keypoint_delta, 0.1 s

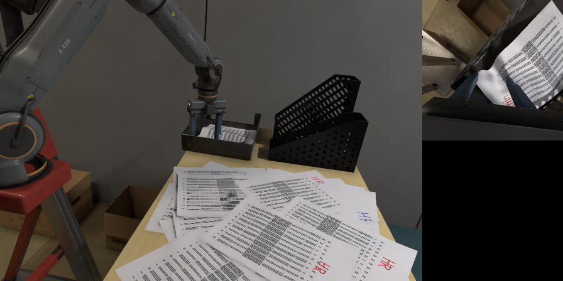R 4 457 1017, 0 100 0, 93 0 37, 83. Camera 1225, 3 40 92, 100 -6 0

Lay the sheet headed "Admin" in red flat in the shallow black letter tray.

R505500495488500513512499488
